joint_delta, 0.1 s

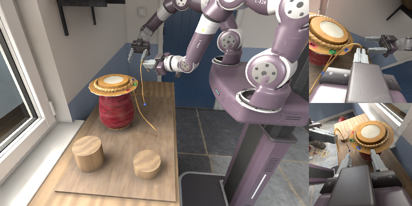R joints 26 33 37 64 -123 -78 46, 518 -206 323, 17 83 -52, 98 -20 0, 60. L joints -42 -6 75 90 12 -55 25, 449 -111 339, 82 -52 -24, -37 -80 47, 3. Torso joints 806. Base. Camera 358 675 616, 5 -85 -53, -100 -8 2

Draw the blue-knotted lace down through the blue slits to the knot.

L510543472462524525382498 B500500500
